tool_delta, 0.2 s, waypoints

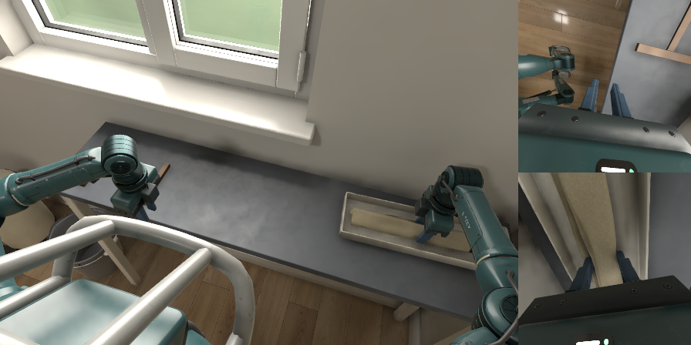R 424 737 410, 0 100 1, -26 1 -97, 43. L -262 676 422, 0 100 1, 33 -1 94, 24. Base. Camera 758, 1 78 63, 100 -1 0

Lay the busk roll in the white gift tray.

R501500501500500500510 L500500500
